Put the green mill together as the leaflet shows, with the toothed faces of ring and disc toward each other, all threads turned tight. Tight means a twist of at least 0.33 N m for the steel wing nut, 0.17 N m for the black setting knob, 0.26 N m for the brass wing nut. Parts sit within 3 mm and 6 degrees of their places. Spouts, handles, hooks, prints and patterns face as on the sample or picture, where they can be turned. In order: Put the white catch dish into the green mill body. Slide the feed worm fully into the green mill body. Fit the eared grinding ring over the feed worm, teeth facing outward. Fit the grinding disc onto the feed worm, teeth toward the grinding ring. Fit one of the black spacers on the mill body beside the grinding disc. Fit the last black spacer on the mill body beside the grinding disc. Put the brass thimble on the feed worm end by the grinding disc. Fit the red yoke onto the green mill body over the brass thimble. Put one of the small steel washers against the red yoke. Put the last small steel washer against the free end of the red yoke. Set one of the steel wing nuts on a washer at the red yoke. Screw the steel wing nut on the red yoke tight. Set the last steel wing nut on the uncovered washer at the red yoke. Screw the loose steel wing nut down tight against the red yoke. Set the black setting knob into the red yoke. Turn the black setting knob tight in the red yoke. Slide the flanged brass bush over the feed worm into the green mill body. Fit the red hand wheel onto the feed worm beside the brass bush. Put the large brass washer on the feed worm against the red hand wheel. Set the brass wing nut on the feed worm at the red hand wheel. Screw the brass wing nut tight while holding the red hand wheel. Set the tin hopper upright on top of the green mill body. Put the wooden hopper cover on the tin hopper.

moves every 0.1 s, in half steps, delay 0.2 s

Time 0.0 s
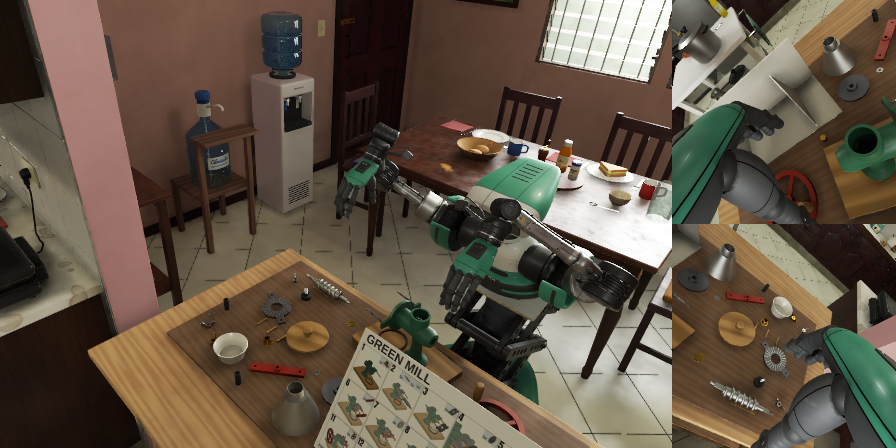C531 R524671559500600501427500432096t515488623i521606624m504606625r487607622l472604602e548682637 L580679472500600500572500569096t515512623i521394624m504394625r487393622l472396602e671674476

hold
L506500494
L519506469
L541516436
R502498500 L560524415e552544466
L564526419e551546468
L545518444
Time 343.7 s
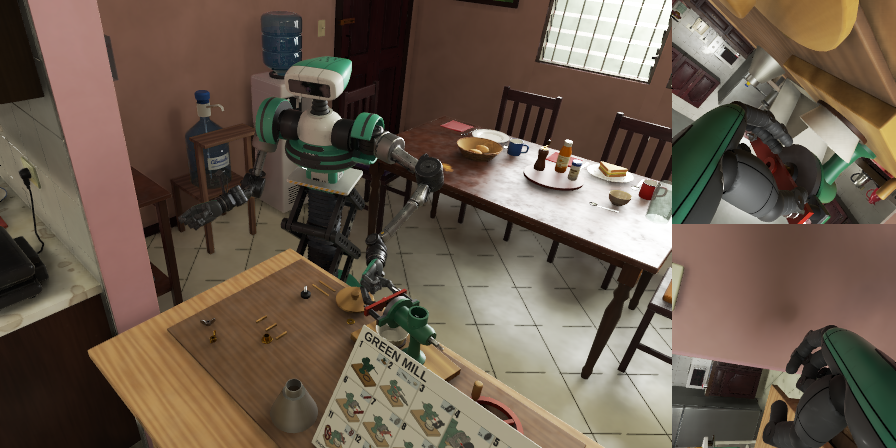C531 R386708593485488402407537510019t517523606i517570607m506544574r490540566l478539559e419737715 L547727520553502415582474551046t516484624i523423626m506423625r490460566l479461560e589677629

Lt499503500
L502496500
Lt498502500
hold
Lt497501500
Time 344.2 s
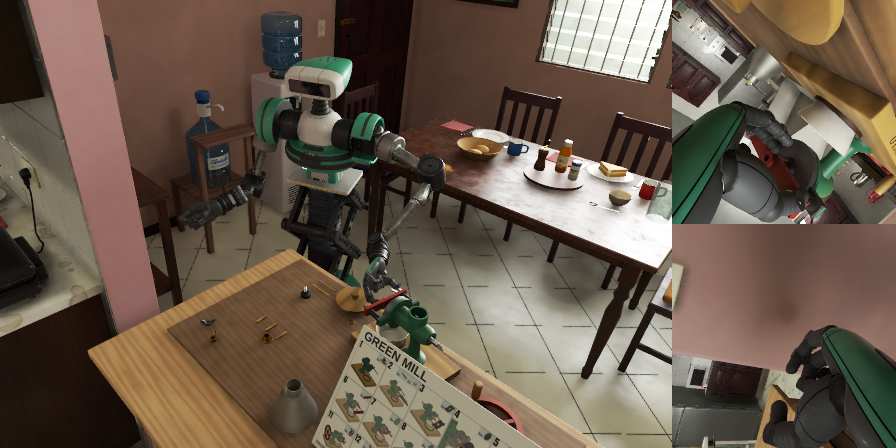C531 R386708593485488402407536510019t517523606i517570607m506544574r490540566l478539559e419737715 L549726521553502415582474551047t516485624i523423626m506423625r490460566l479461560e590676630

hold
Lt497500500
L500498502
L504492504t497499500
L508488506
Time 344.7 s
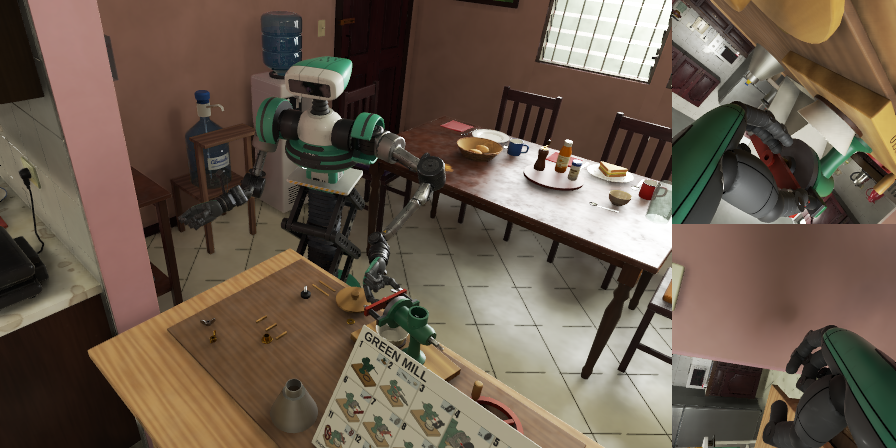C531 R386708593485488402407536510019t517523606i517570607m506544574r490540566l478539559e419737715 L549726521553502415582474551047t516485625i523423626m506423625r490460566l479461560e590676630

L508482508
L508482506
L504480504
L502480502
L500482500
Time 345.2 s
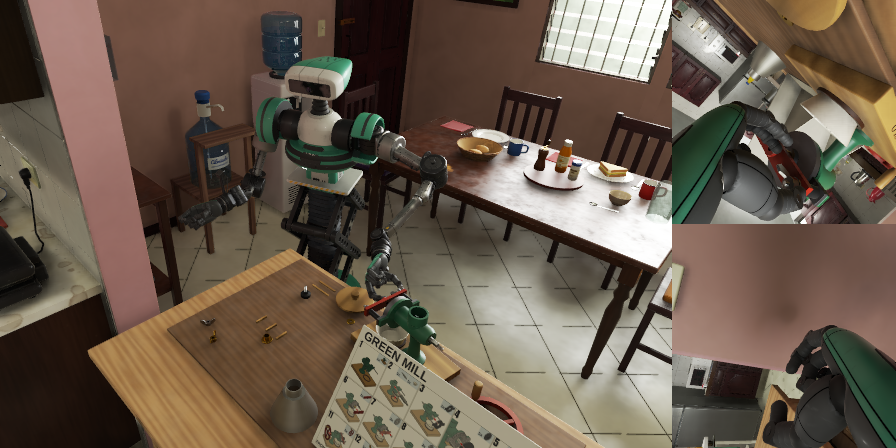C531 R386708593485488402407536510019t517523606i517570607m506544574r490540566l478539559e419737715 L550722522553502415582474551044t515482625i523423626m506423625r490460566l479461560e593675632

L500486500t498503499
Lt497503499
hold
L498496500
Lt496502500
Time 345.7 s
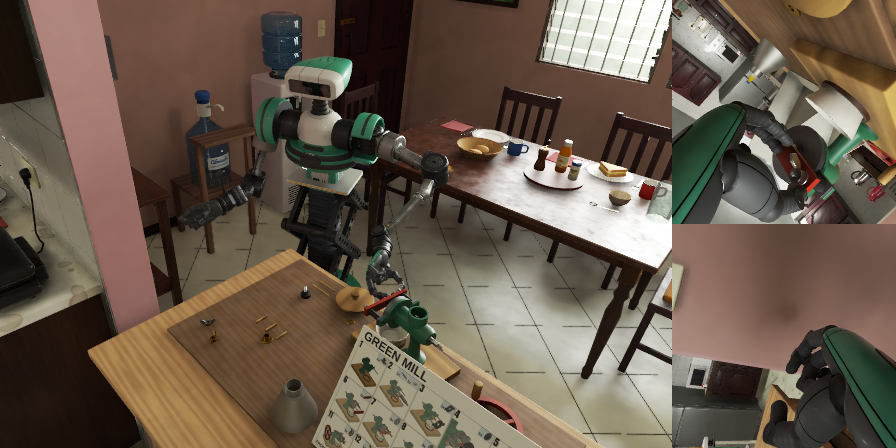C531 R386708593485488402407536510019t517523606i517570607m506544574r490540566l478539559e419737715 L550720522553502415582474551045t516483624i523423626m506423625r490460566l479461560e593674633

L498496500
L496492498
L494488496t495502501
L492486496
L492486496t495501500
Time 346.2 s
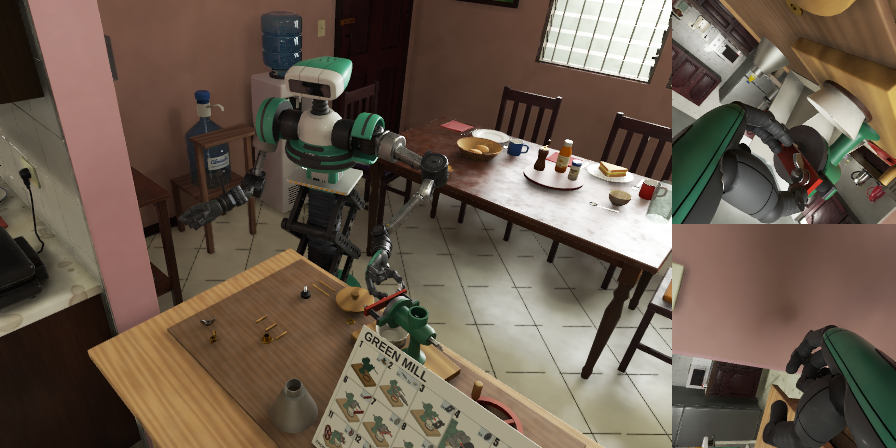C531 R386708593485488402407536510019t517523606i517570607m506544574r490540566l478539559e419737715 L550719521553502415582474551046t516485624i523423626m506423625r490460566l479461560e593674632

L492490496
L494494496t495498499
hold
Lt496496500
L498498500
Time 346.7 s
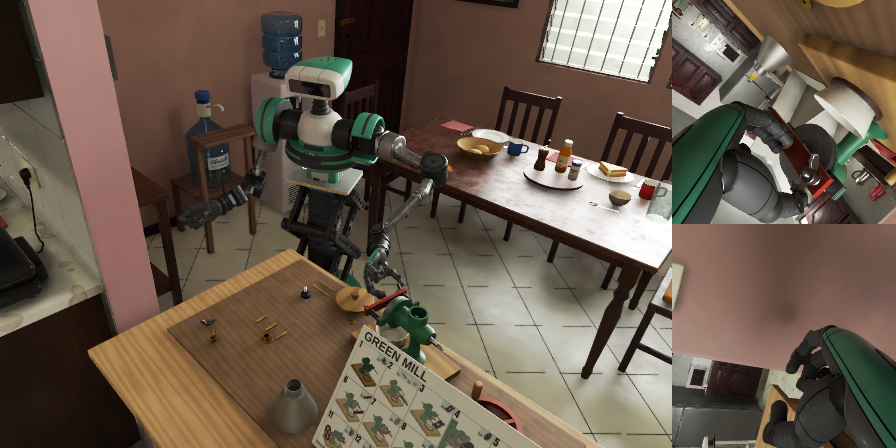C531 R386708593485488402407536510019t517523606i517570607m506544574r490540566l478539559e419737715 L548717520553502415582474551049t514487624i523423626m506423625r490460566l479461560e592674632

Lt497496500
Lt497495499
hold
Lt497495499
L492498496
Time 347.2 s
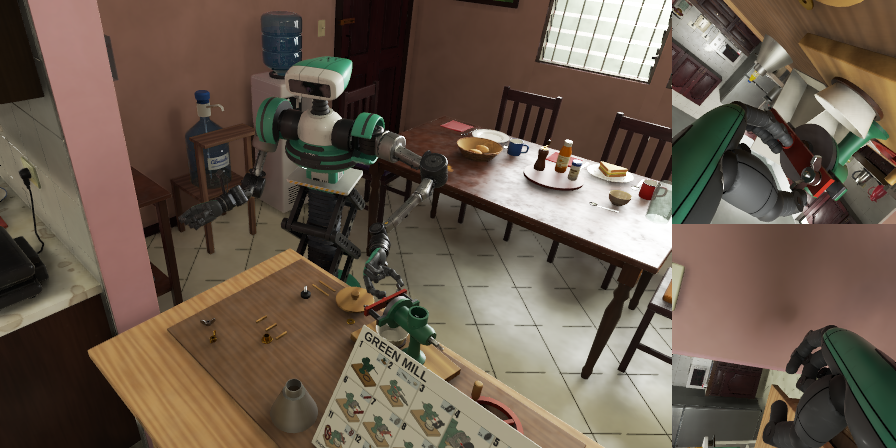C531 R386708593485488402407536510019t517523606i517570607m506544574r490540566l478539559e419737715 L548717520553502415582474551047t514485624i523423626m506423625r490460566l479461560e592674632

L488496495
L486496493t498495500
L490498494
L492498496
Lt498494499
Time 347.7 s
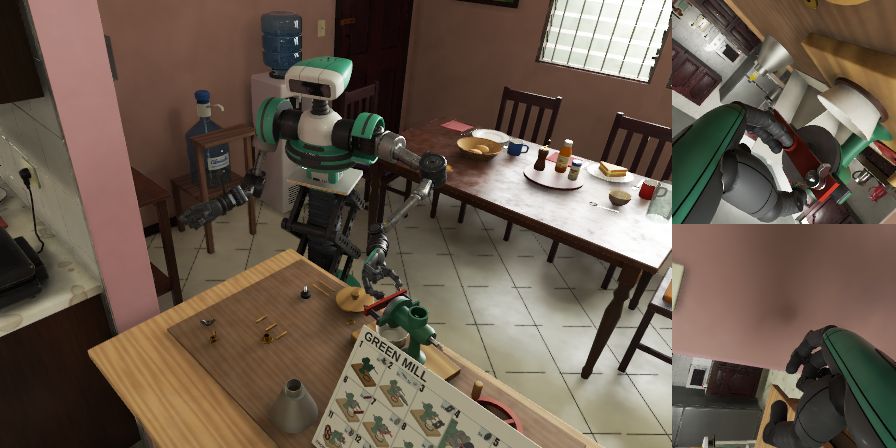C531 R386708593485488402407536510019t517523606i517570607m506544574r490540566l478539559e419737715 L547717519553502415582474551047t515486625i523423626m506423625r490460566l479461560e591674630

Lt498493499
hold
L496500498
L490502496t497493499
L486504493t497492499
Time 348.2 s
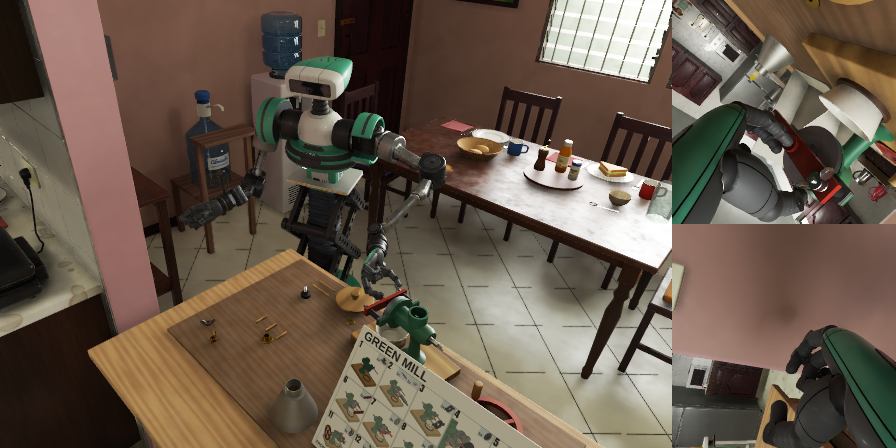C531 R386708593485488402407536510019t517523606i517570607m506544574r490540566l478539559e419737715 L546717519553502415582474551047t515485625i523423626m506423625r490460566l479461560e590674630

L484506491
L484508491
L484512491t498490499
L486514493t499488498
L486518493t500487498
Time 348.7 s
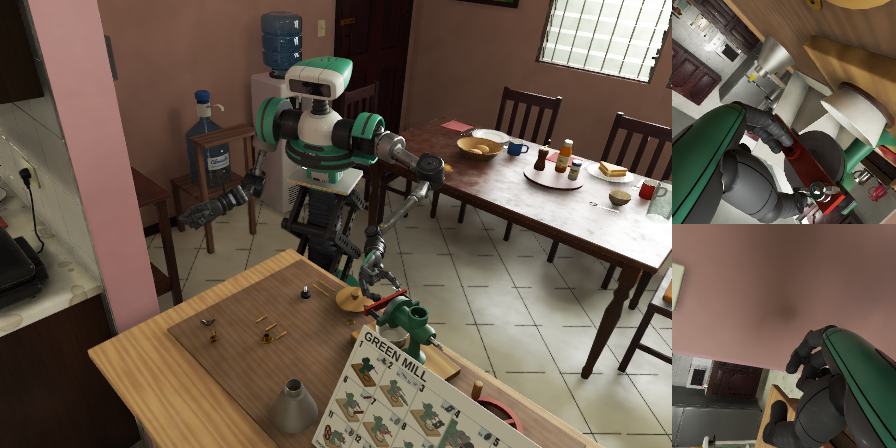C531 R386708593485488402407536510019t517523606i517570607m506544574r490540566l478539559e419737715 L544718517554501416582474551050t513489624i523423626m506423625r490460566l479461560e588675628

L488520495t501485498e488500491
L490522496t503483499
L492522498t506482499
L492524498t508480499
L494522498t510479499
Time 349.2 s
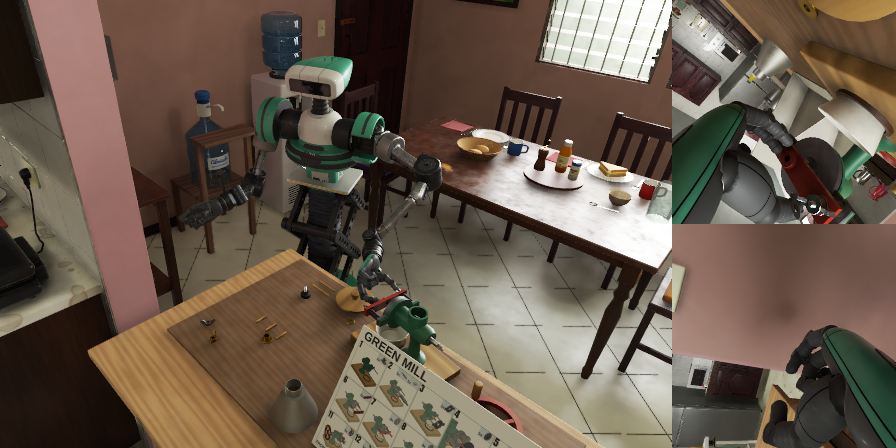C531 R386708593485488402407536510019t517523606i517570607m506544574r490540566l478539559e419737715 L543721516554501416582474552051t507490624i523423626m506423625r490460566l479461560e586675627

Lt512479498
Lt514478498
Lt516477498
Lt517477497
Lt518476497
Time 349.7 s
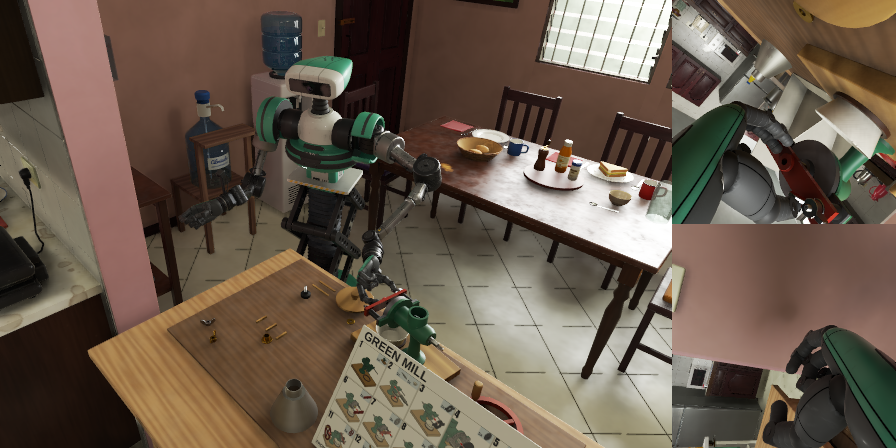C531 R386708593485488402407536510019t517523606i517570607m506544574r490540566l478539559e419737715 L543722516554500416582474552049t508487624i523423626m506423625r490460566l479461560e586676626

Lt518476497
Lt518476496
L492518498t519476496
L492510498t519476495
L492500498t519476495
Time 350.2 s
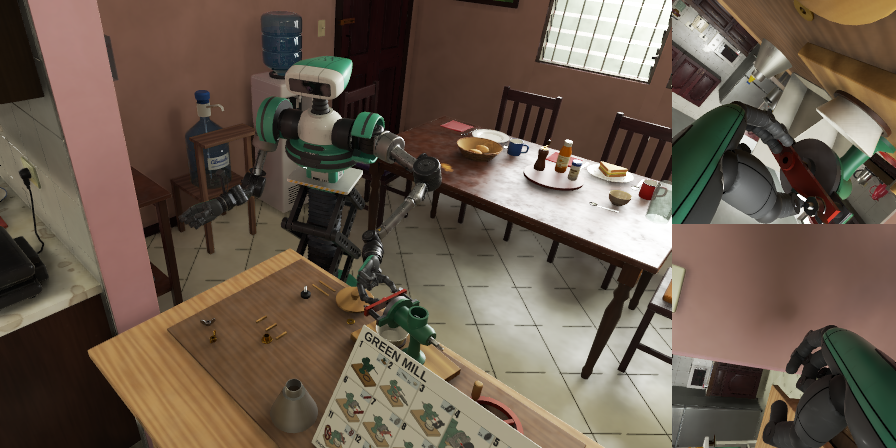C531 R386708593485488402407536510019t517523606i517570607m506544574r490540566l478539559e419737715 L543721516554500416581473552047t511486624i523423626m506423625r490460566l479461560e586676626

L494496500t517476495
L496494502
hold
Lt508481495
Lt505483496
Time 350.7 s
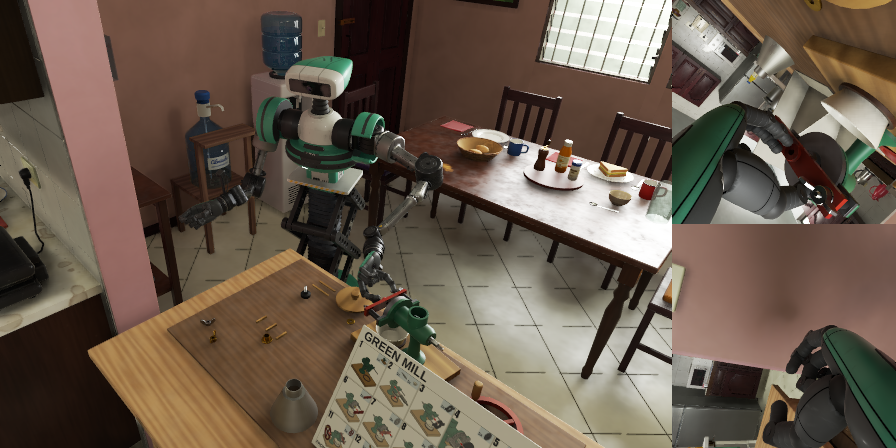C531 R386708593485488402407536510019t517523606i517570607m506544574r490540566l478539559e419737715 L544718517553501415582473551041t523479624i523423626m506423625r490460566l479461560e587674628

Lt504484496
L490510502t502485497
L485506513t501486497
L483504525502500502500t497490499i500504500m500503500
L498508540500496500500t496495500i500509500m500509500
L520514547498490498500t496501501i500511500m500511500
L532514541498490498500t497499500i500503499m500503499
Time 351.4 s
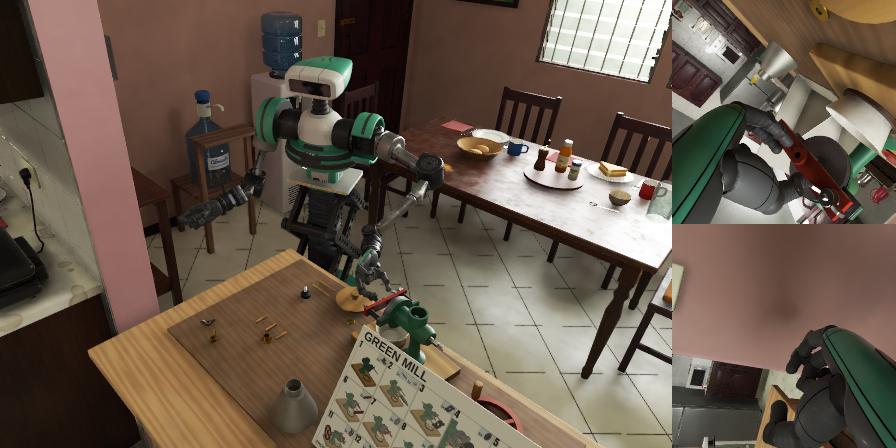C531 R385709593485488402407537510019t517523606i517570607m506544574r490540566l478539559e419737715 L543719522554501416581473552026t518470623i523429626m506429625r490460566l479461560e589674629

L529512529502492494500t500481494i499509497m500508496r500500497l500499498
L519508513515494477500t499499500i500503500m500502500r499500500l501500500
L506504504530498457500t501490496i499509498m500509498r500500498l500500498
L500498500543500440500t499511503i501497501m500498502r500500501l500500501e481474479
L498500500551500432500i501497501m500498502r500500501
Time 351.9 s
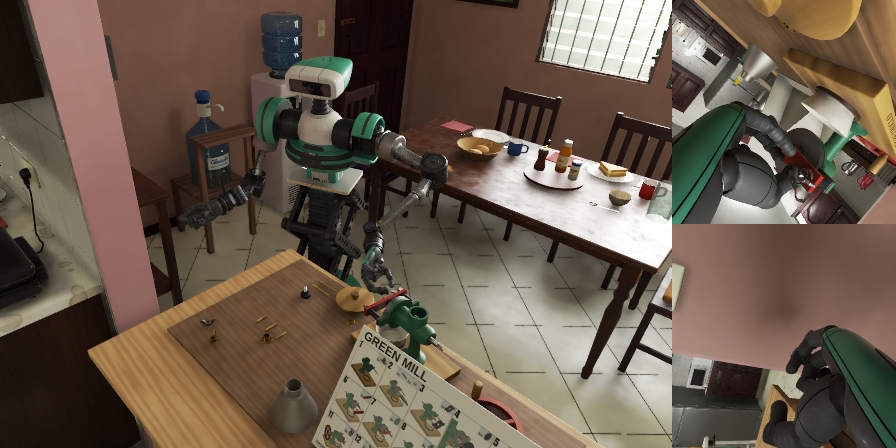C531 R386708593485488402407536510019t517523606i517570607m506544574r490540566l478539559e419737715 L548721528559499419572456553011t516463622i523438624m506437624r490460565l479461559e592673631

L498498500553500427500t499510503m500496502
L498500502555500427500
L500498502555498427500
L500498500555498427500
L498500500553498425500
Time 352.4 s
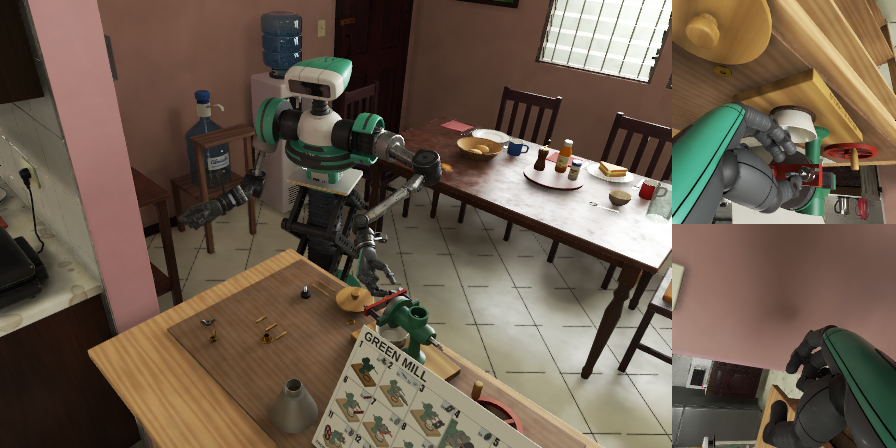C531 R386708593485488402407536510019t517523606i517570607m506544574r490540566l478539559e419738715 L548721528559500419526405519022t515471624i524435625m506434625r490460566l478461560e581667622

L498500500553500427500e414492462
L498500500547498436500
L500498500538498450500
L500502502521498471500
L502500500508500490500
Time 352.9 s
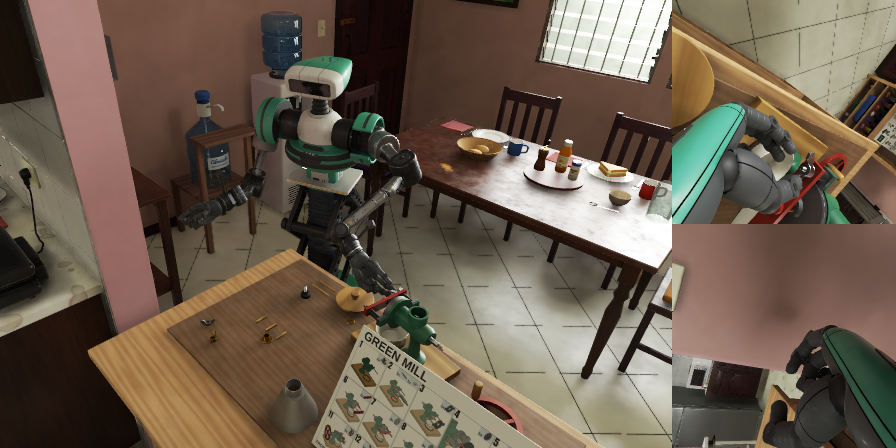C531 R386709593485488402407537510019t517523606i517570607m506544574r490540566l478539559e419737715 L548721527559500419466409475022t515471624i524435625m506434625r490460566l478461560e561666613

hold
hold
L506498494498498500500
L511498485496498500500
L515498479
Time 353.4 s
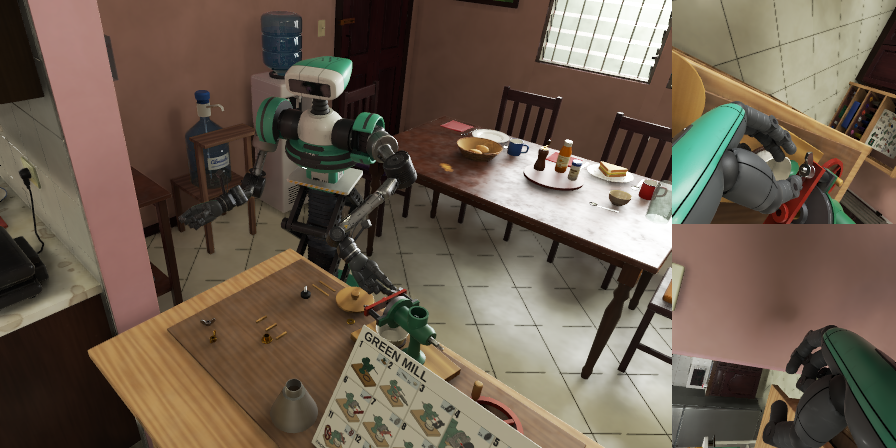C531 R386708593485488402407536510019t517523606i517570607m506544574r490540566l478539559e419737715 L548721527559500419465410474022t515471624i524435625m506434625r490460566l478461560e559667613

L515500479
L509500486
hold
hold
hold
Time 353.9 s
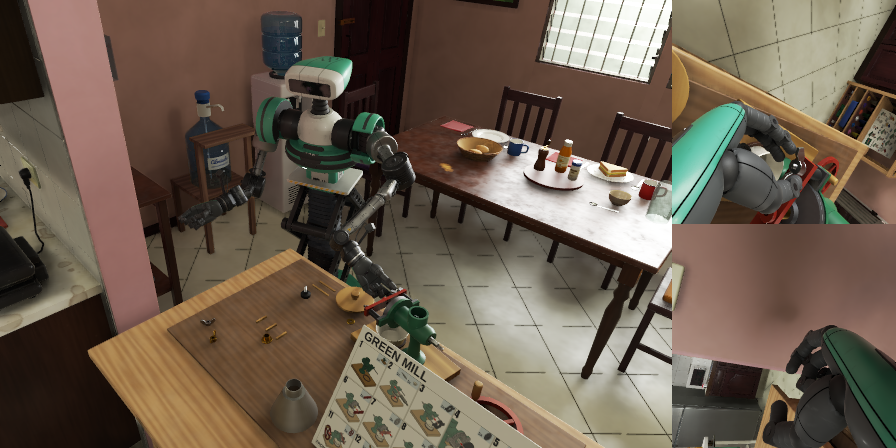C531 R386708593485488402407536510019t517523606i517570607m506544574r490540566l478539559e419737715 L551721523560499420465410475022t515471624i524435625m506434625r490460566l478461560e558668613

hold
L500498500504500494500
L500500500507500488500
L498502500513498481500
L500502502519498475500
L498502502521500471500
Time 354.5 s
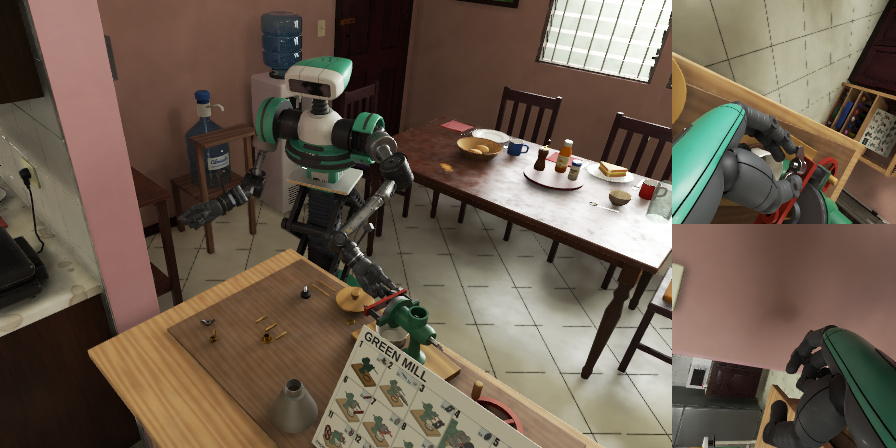C531 R386708593485488402407536510019t517523606i517570607m506544574r490540566l478539559e419737715 L551721523560498420458414471022t515471624i524435625m506434625r490460566l478461560e555669612

L500500500523500471500
L500500500523498471500
L500502502523498471500t499500500
L502502502521500469500
L502500502521500469500t496499500i500501500
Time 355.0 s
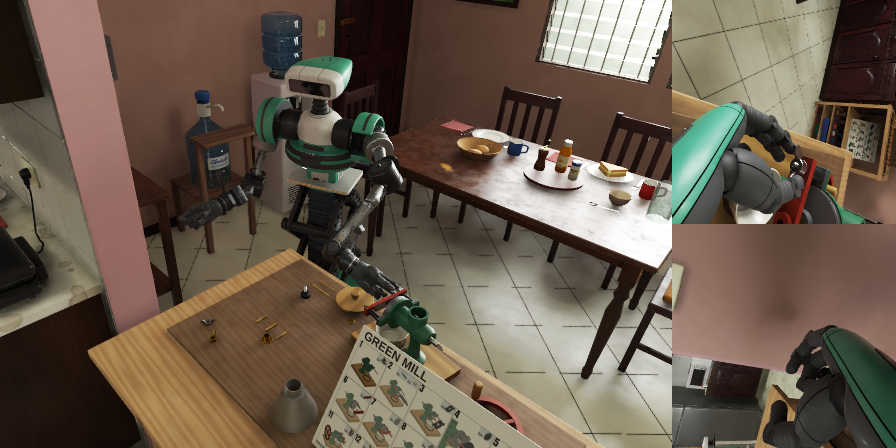C531 R386708593485488402407537510019t517523606i517570607m506544574r490540566l478539559e419737715 L551721523560499420437437454024t518473625i524434626m506434625r490460566l478461560e545673611

L502500500523500471500i500502500
L502500500521498473500t493497500
L502500502517498477500t492497499i501503499
L502500500513500481500t491497499
L502498500508500490500t490496499
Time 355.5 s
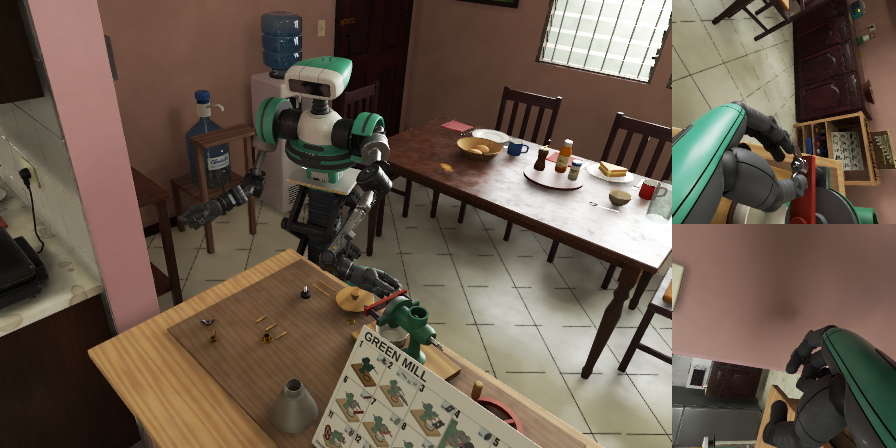C531 R386708593485488402407537510019t517523606i517570607m506544574r490540566l478539559e419737715 L551721523560499420426460445024t520473625i523433626m506434625r490460566l478461560e537678611

Lt489496499
Lt488496498i501504499
hold
Lt488495498
L500500500t488495498i502504499
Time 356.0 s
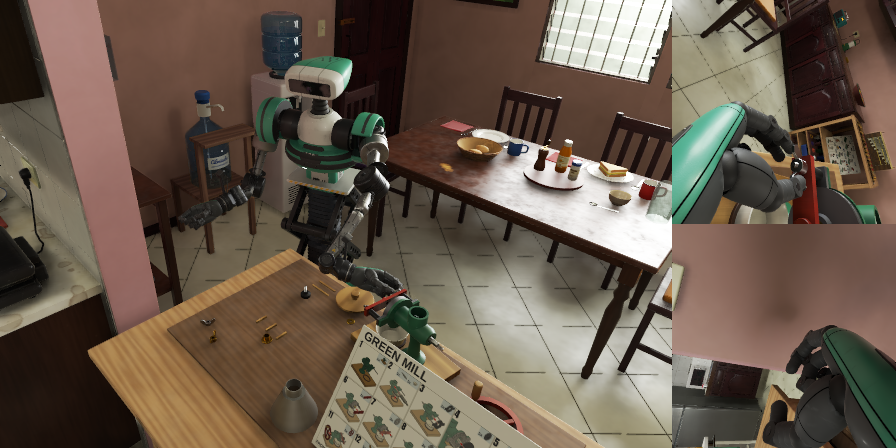C531 R386708593485488402407537510019t517523606i517570607m506544574r490540566l478539559e419737715 L552721523560499420425464444024t518473625i523434625m506434625r490460566l478461560e537679612

Lt488495498i502505499
hold
Lt488495498
L500500500504500494500t488494498i500505499
L500500500508500490500
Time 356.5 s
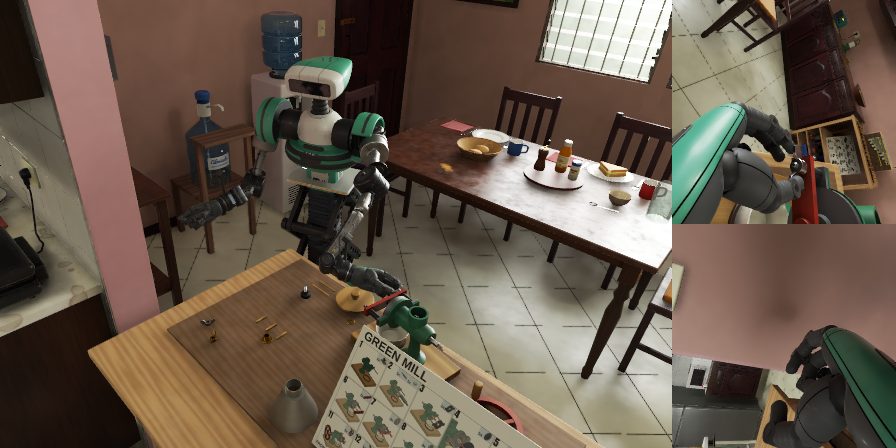C531 R386708593485488402407536510019t517523606i517570607m506544574r490540566l478539559e419737715 L552721523560499420425464444023t516473625i525434625m506434625r490460566l478461560e536679612

L500502502513500481500t489494497
L502502502519500475500
L502502502523498471500e478536509
L500502502523498469500i500505499
L502502502522498467500
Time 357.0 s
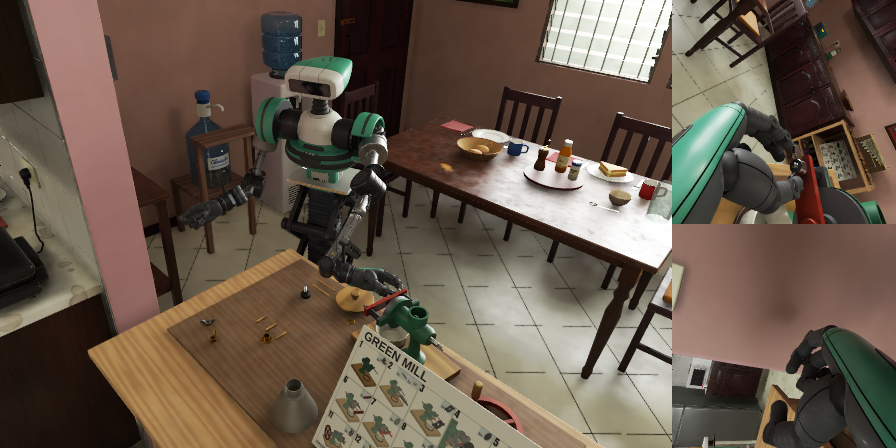C531 R386708593485488402407536510019t517523606i517570607m506544574r490540566l478539559e419737715 L552721523560499420421483441023t516473624i524434626m506434625r490460566l478461560e533683613

L502502502524500467500t488493498
L502502502525500469500i500506499
L502502502523500469500t487492497
L502502502521500473500
L502502502517498477500i501507498
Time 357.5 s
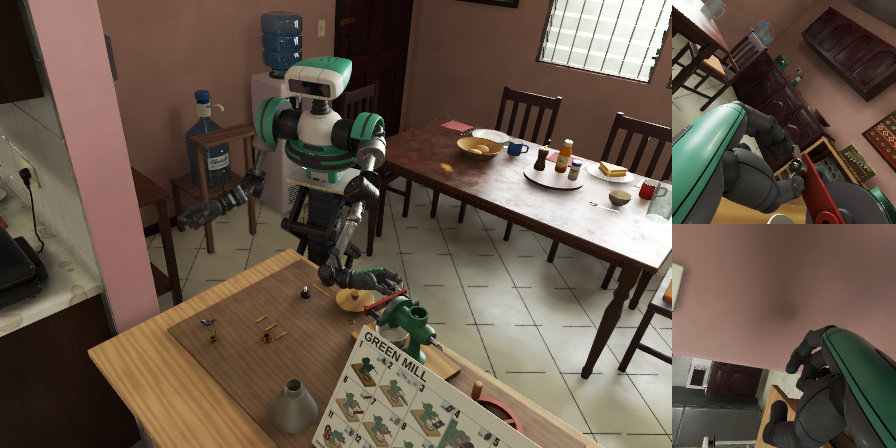C531 R386708593485488402407537510019t517523606i517570607m506544574r490540566l478539559e419737715 L552721524560498420421515441024t517473625i523434626m506434625r490460566l478461560e528691616

L502502502511498485500t486492497
hold
Lt484491496
hold
Lt484490496i501508498
Lt483490496
hold
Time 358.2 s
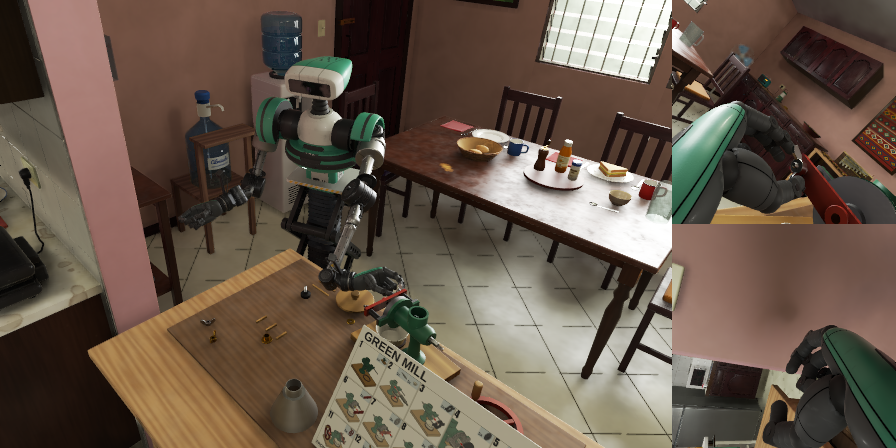C531 R386708593485488402407537510019t517523606i517570607m506544574r490540566l478539559e419737715 L552721524560498420423526442024t517473625i523434626m506434625r490460566l478461560e527694617

Lt483489495i501508497
hold
Lt482489495
hold
Li501509498
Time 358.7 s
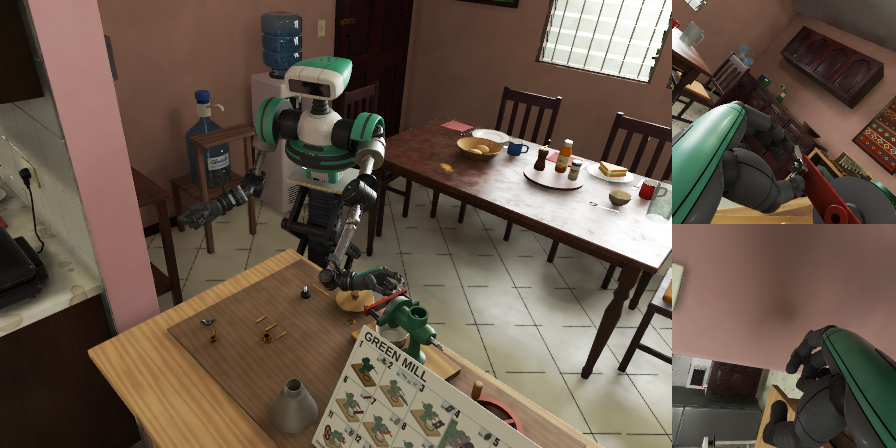C531 R386708593485488402407536510019t517523606i517570607m506544574r490540566l478539559e419737715 L552721524560498420423526442023t517473624i524434625m506434625r490460566l478461560e527694617

L502502502500500500500t483489495
L500500502496500506500
L500500500491500512500i500509498
L500500500485500521500
L500500500481500525500
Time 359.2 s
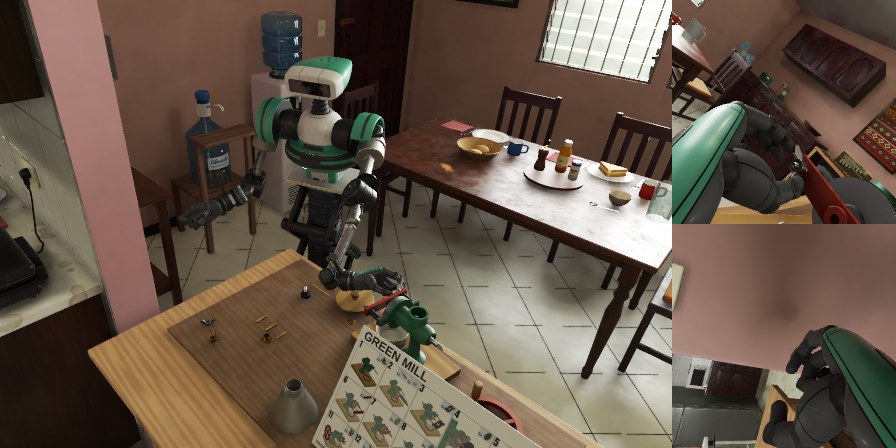C531 R386708593485488402407536510019t517523606i517570607m506544574r490540566l478539559e419737715 L552721524560499420422521441023t515472624i525434625m506434625r490460566l478461560e528692616

L500500500479500527500t487489496
L500502500481502527500i499508498
L498502500483502525500t491490497i499507498
L494504506489500519500t493491497
L489504515494500510500t496492497i498505498
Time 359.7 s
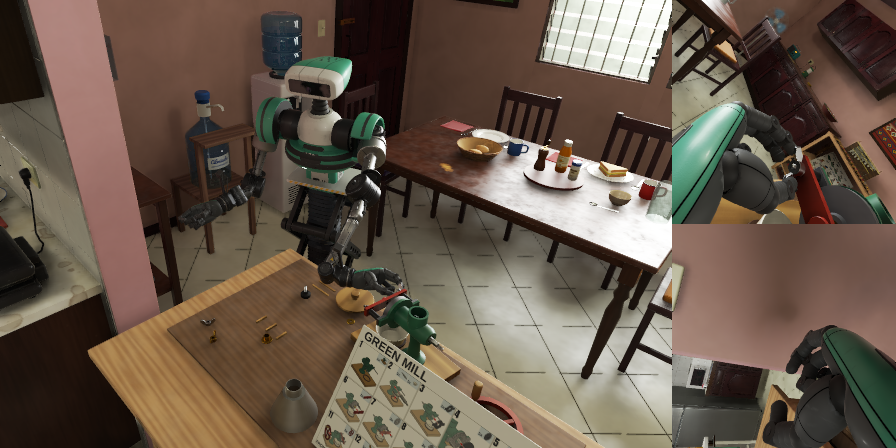C531 R386708593485488402407537510019t517523606i517570607m506544574r490540566l478539559e419737715 L552720523560498420420489441019t508470624i525437625m506434625r490460566l478461560e532685613

L483504525t498493497
L479502531t499493498i499503499
L487498523t503499500i500497501e518496497
L494498508498500500500t507506503i500494502
Lt508508503i500494502
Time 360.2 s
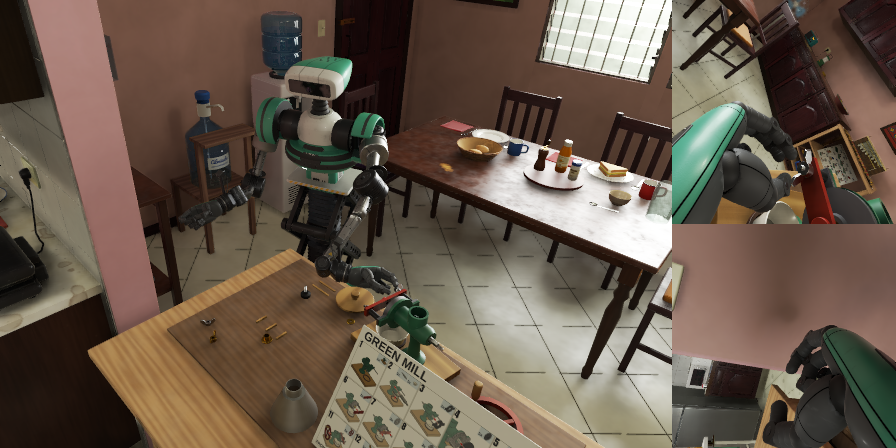C531 R386708593485488402407537510019t517523606i517570607m506544574r490540566l478539559e419737715 L548721528560499420421484441011t507464622i523441624m506434625r490460566l478461560e537682612

hold
hold
L500494502
L500486500500502500500
L502484500491504514500
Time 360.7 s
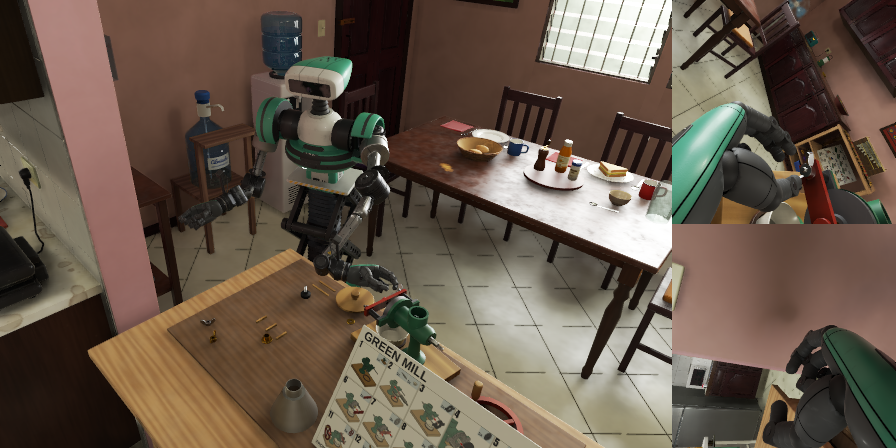C531 R386708593485488402407536510019t517523606i517570607m506544574r490540566l478539559e419737715 L548721528560498420421484441021t515471625i523435626m506434625r490460566l478461560e538682612

L502490500474504539500
L502496500457502562500
L500500500446502577500
L500500500440500583500
L502498500438502587500
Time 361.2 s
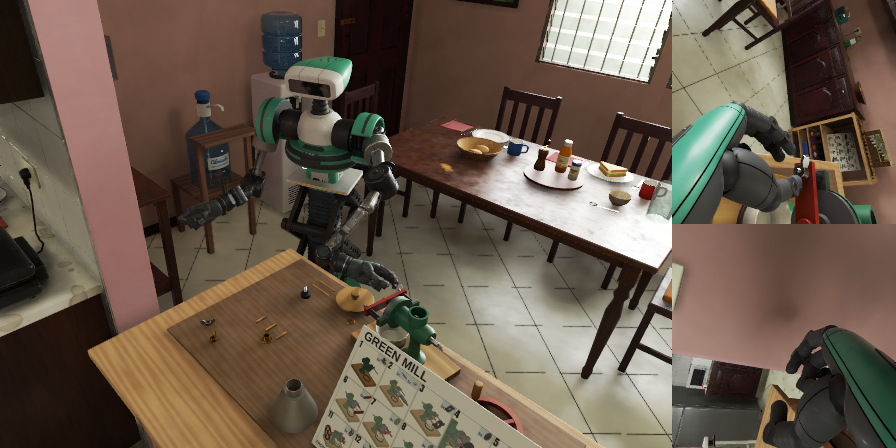C531 R386708593485488402407536510019t517523606i517570607m506544574r490540566l478539559e419737715 L548719528558499419430448450021t515471625i523435626m506434625r490460566l478461560e551675612

L502498500438502587500e601482529
L502498500438502587500
L500500500438502587500
L502502500438502585500
L502502500438502585500
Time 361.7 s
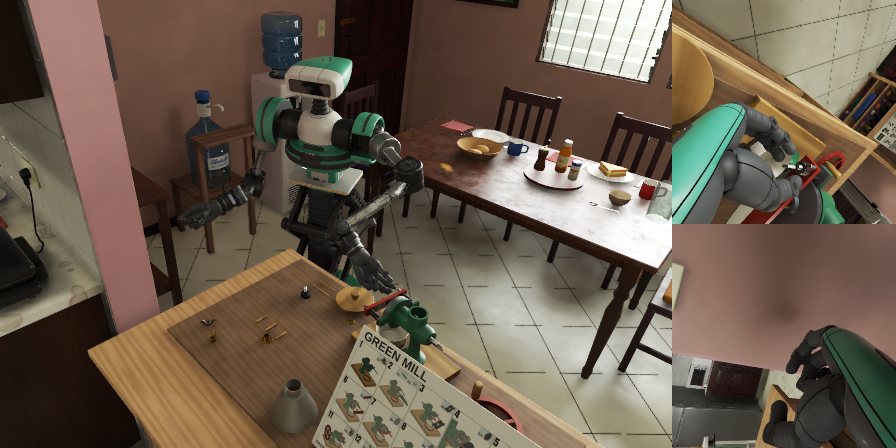C531 R386708593485488402407536510019t517523606i517570607m506544574r490540566l478539559e419737715 L548719528559499419494400497021t515471625i523435626m506434625r490460566l478461560e576673620

L502502500438504585500
L500502500438504585500
L500502500440504583500
L500504500440504583500
L500504500440502583500e517530523
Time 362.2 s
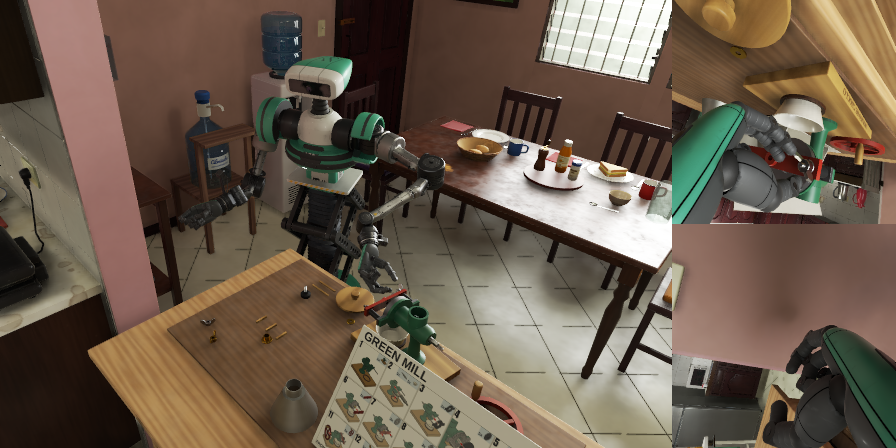C531 R386708593485488402407536510019t517523606i517570607m506544574r490540566l478539559e419737715 L548718528559499419566443549021t515471625i523435626m506434625r490460566l478461560e592676632

L500504502444502577500
L500504502449502568500
L500504500460502552500
L498504500477502527500
hold
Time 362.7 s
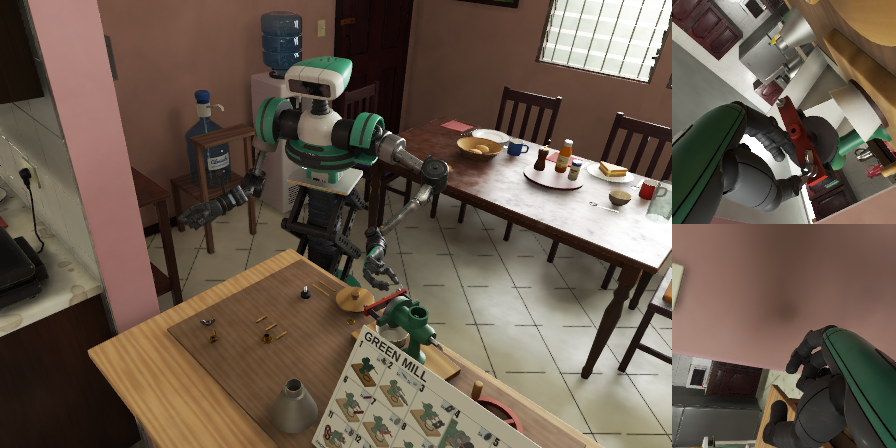C531 R386708593485488402407536510019t517523606i517570607m506544574r490540566l478539559e419737715 L548718528558499419580518557021t515471625i523435626m506434625r490460566l478461560e593683635

hold
hold
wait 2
L502502500
hold
hold
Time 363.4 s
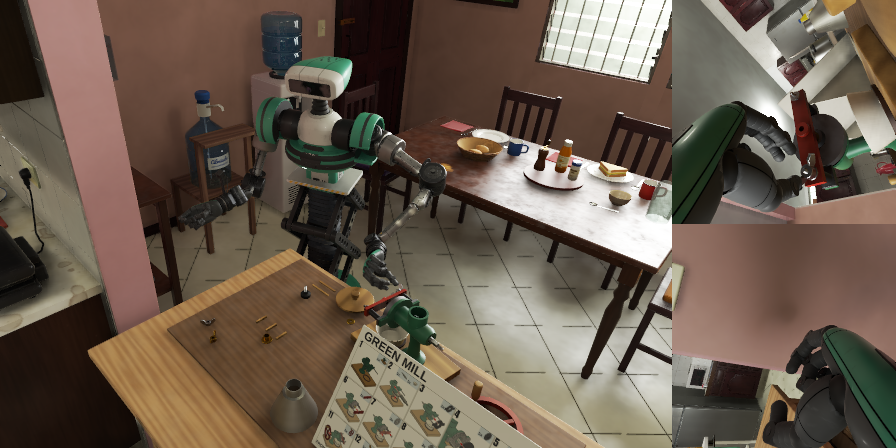C531 R386708593485488402407536510019t517523606i517570607m506544574r490540566l478539559e419737715 L548719528558498419580522556021t515471625i523435626m506434625r490460566l478461560e593684635

hold
L506500492502498500500
L513500483504498500500
L517500477
L517498479
L511498487
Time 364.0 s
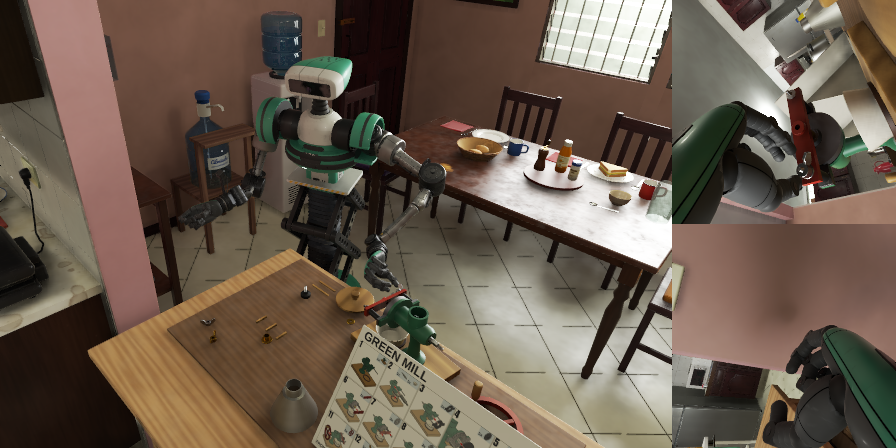C531 R386708593485488402407537510019t517523606i517570607m506544574r490540566l478539559e419737715 L551719525559500419579521557021t515471625i523435626m506434625r490460566l478461560e592684634

hold
L500500500
hold
hold
L500498500504500496500
L500498500509500488500
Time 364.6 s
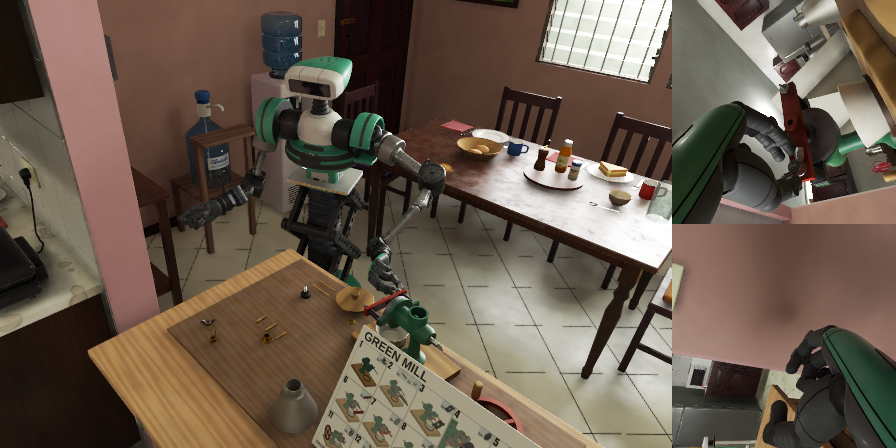C531 R386708593485488402407536510019t517523606i517570607m506544574r490540566l478539559e419737715 L552719524559500419579521557021t515471625i523435626m506434625r490460566l478461560e592684634

L498496500513500479500
L498498500519500475500
L498498500521500473500
L498498498523500471500
L500500500523500469500
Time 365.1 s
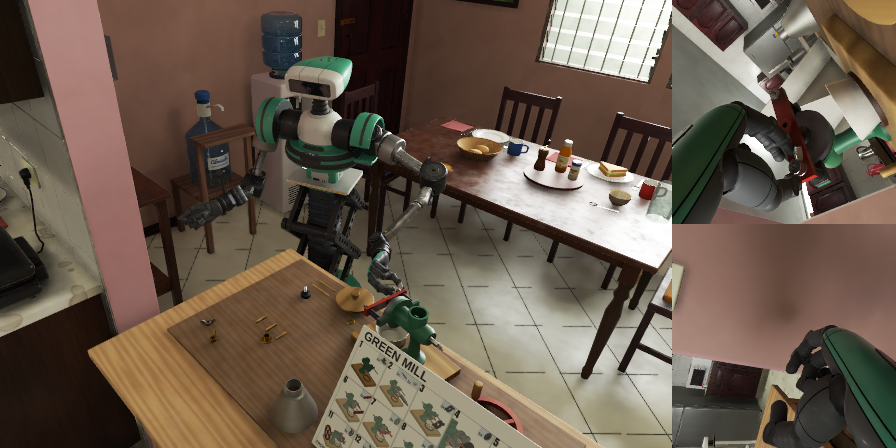C531 R386708593485488402407536510019t517523606i517570607m506544574r490540566l478539559e419737715 L552719523559500419581496559022t515472625i523435626m506434625r490460566l478461560e593682635

L498498500523500469500
L498498500523500471500t499499499
L498500498523500471500i501501499
L498500498523500471500t496498499
L500502500521500471500t493497499
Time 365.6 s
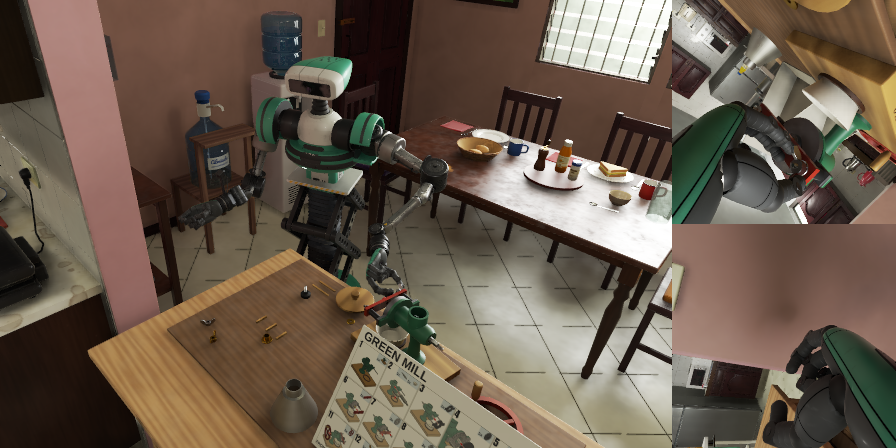C531 R386708593485488402407536510019t517523606i517570607m506544574r490540566l478539559e419737715 L551719523559500419575464555025t520474625i523434626m506434625r490460566l478461560e593679634

L500502500517500475500t491497499
L500504500513500481500t492494498m500502499
L500504502510500490500t492489497i501505499m500505498r500500498l501500498
Lt493482495i501508498m500508497r500500497
Lt493476493i500512497m499509497l501500497
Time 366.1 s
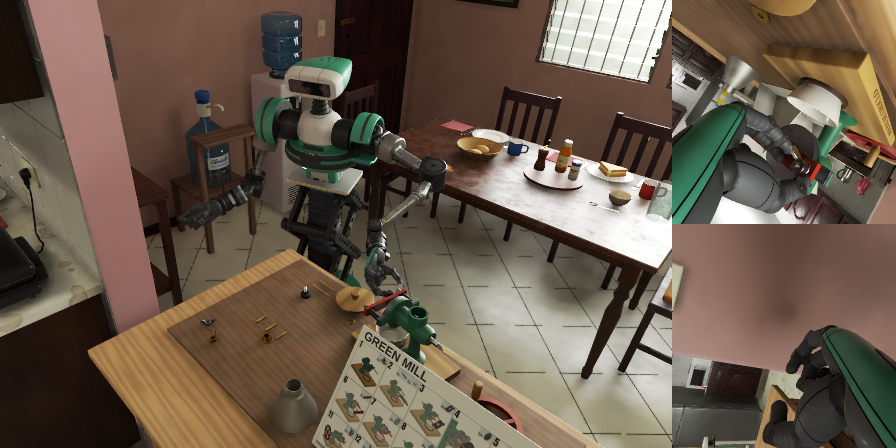C531 R386708593485488402407537510019t517523606i517570607m506544574r490540566l478539559e419737715 L551718523559500419569448551024t525473624i522433625m506436624r490460566l479461559e592678632

Lt493478493r500500497
L500506500504500496500t492482494i501511497m500501499r500500497l501500498
L498506500506500492500t492486496i501510498m500497501l500500498
L498506500509500488500t491490498i502508499m500495502r500500497l500500498
L498504500515500481500t491493499i502506499m500495503l500500498
